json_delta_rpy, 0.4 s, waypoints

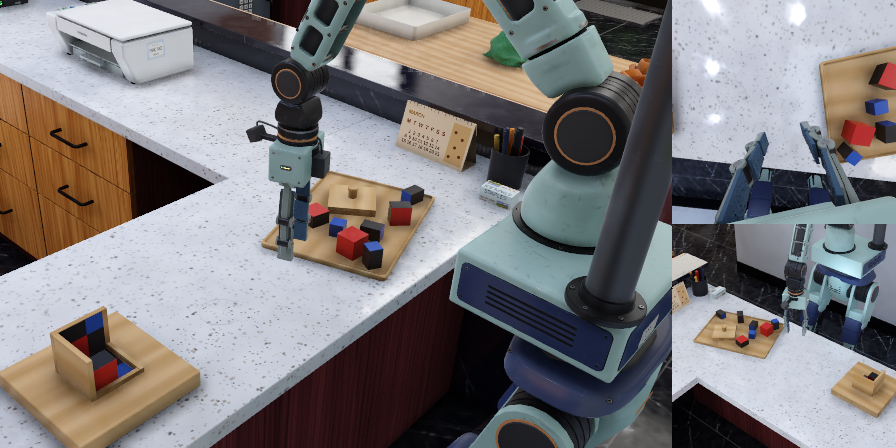R 448 81 108, -1 1 -100, 39 -92 -1, 58. Base. Camera -278 881 793, 53 -67 -52, -75 -65 7

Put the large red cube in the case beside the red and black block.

{"arm": {"position": {"x": -1.7, "y": -161.8, "z": -20.7}, "rotation": {"roll": 0.2, "pitch": -0.3, "yaw": -24.0}}, "base": {"forward": -0.2, "left": -0.2, "turn_left": 0.0}}
